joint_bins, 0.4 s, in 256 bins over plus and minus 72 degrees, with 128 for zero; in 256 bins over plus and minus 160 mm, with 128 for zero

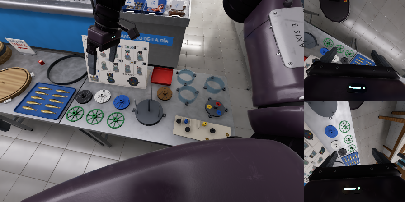R joints 113 16 -97 79 -73 39 108, 503 47 397, -14 39 -91, -78 52 35, 110. L joints 12 135 -2 126 -70 41 129, 342 375 397, 0 0 -100, 0 100 0, 110. Torso joints 875. Base. Head -17 58. Camera 121 -18 711, 50 -15 -85, -29 -96 0

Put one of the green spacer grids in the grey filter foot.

114 142 133 126 136 125 78 255 128 128 128 128 128 128 128 255 128 128 128 128 128 128
